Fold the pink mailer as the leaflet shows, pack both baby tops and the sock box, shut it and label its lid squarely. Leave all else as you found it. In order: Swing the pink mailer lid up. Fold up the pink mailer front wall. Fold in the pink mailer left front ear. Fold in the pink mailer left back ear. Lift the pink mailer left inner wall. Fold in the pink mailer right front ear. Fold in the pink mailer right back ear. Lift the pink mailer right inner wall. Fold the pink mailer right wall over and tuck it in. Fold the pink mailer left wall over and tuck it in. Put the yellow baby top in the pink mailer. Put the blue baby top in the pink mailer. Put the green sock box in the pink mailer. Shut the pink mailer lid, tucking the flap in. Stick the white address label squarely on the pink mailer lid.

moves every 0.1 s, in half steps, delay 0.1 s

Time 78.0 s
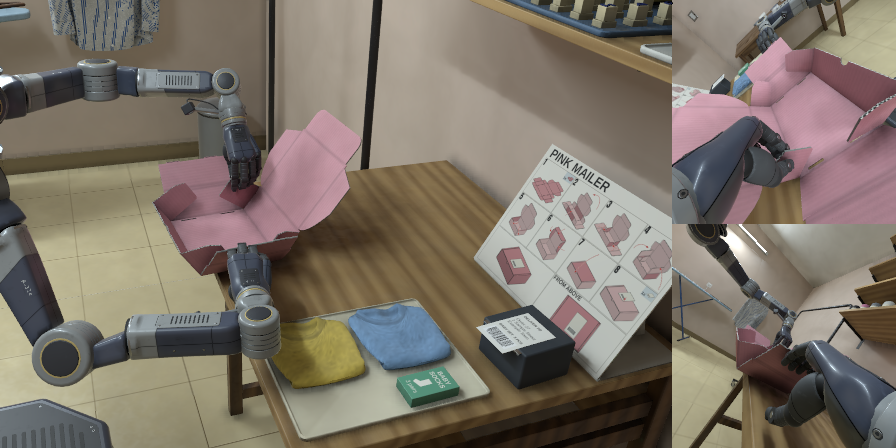C529 R462692528484566573486425564067t515506625i521588626m504588625r488588622l473590609e403688465 L449689623503600502459499591000t516460623i521448626m505449623r488451621l472451610e363638652

R505484524506500500500 L476510488514500469500e441502532
R505486524506500500500m500501500 L474512489515500470500
R505488521504502501500 L474514489515500470500
R505490521504502501500 L477514489514500469500
R503490520506500500500 L477516489514500469500
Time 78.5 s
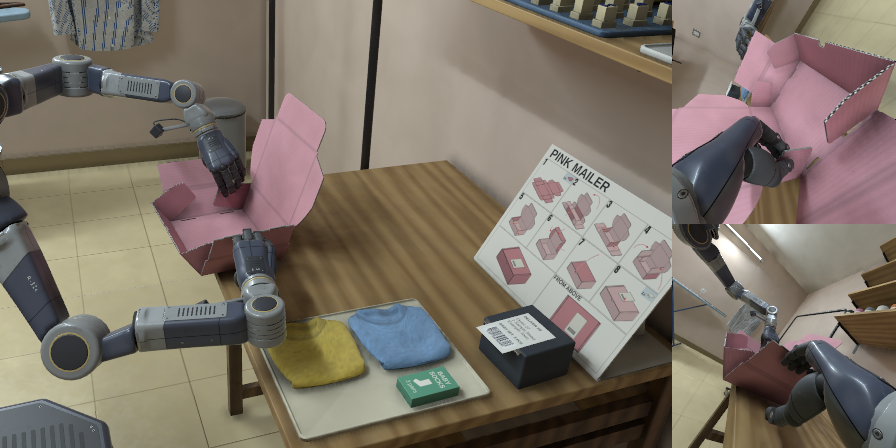C529 R463688534483562577487421560067t515506625i521588626m504588625r488588622l473590609e405687468 L443691621532593517458498591000t516460623i521448625m505449623r488451621l472451610e345639660

R503492517506500500500 L480514489514500471500
R502494510 L487508493508502483500
L494502497503502494500i497527485m499506497e492496503
Le503494500
hold
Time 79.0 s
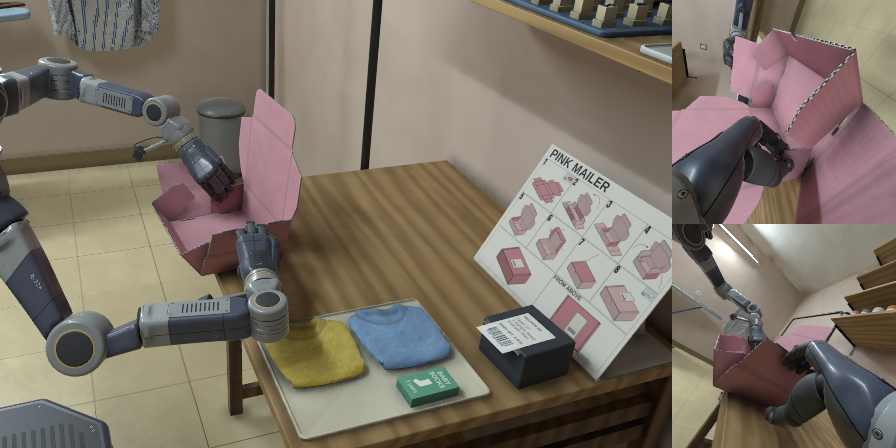C529 R464686538483559579488419558067t515506625i521588626m504588625r488588622l473590609e406687470 L440694619549583525458498591000t516460623i521448625m505449623r488451621l472451610e336642663

hold
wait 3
L500500497
Lt503465480m501506498
hold
hold
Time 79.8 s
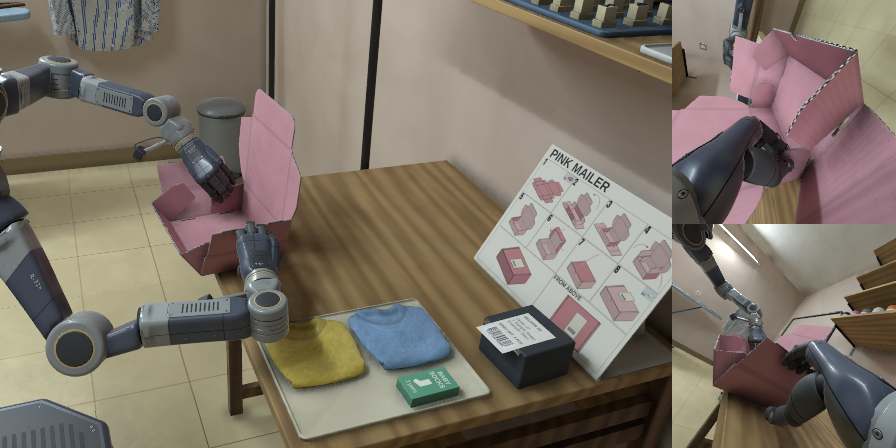C529 R464686538483559579488419558067t515506625i521588626m504588625r488588622l473590609e406687470 L440694619549583525458498591000t516460623i521448626m504449624r488451621l472451610e336641663

R502492527503498500500e513492507
R504484554507496501500e520490519
R497486567509496503500e516498527
R487490565509496503500
R480494564507494501500
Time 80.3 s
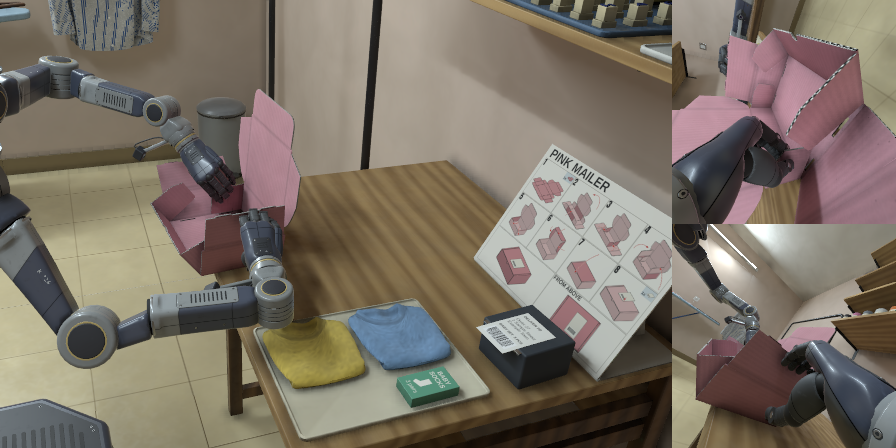C529 R464683549480555581487416553067t515506625i521588626m504588625r488588622l473590609e409686474 L440694619549583525458498591000t516460623i521448626m504449624r488451621l472451610e336641663

R478498563506492500500i500501499
R477504561496490499500
R475510554487488496500 Lt502465480i497528484
R481510537477488492500i500502500
R488510521472488489500 L497498497
